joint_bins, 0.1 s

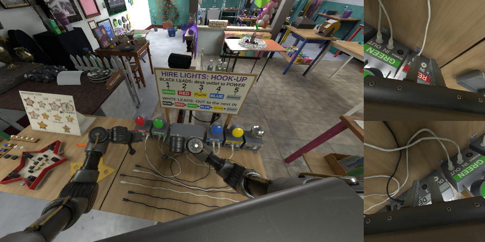R joints 21 7 -42 101 -33 -89 116, 512 -52 101, 49 1 -87, 56 77 32, 21. L joints 31 12 -16 83 -77 -64 90, 595 160 101, 38 -21 -90, 10 98 -19, 21. Torso joints 935. Base. Camera 126 -17 769, 65 -14 -75, -21 -98 0

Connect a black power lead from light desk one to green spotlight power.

122 135 128 142 122 118 145 49 122 127 129 140 128 116 141 49 127 128 128 128
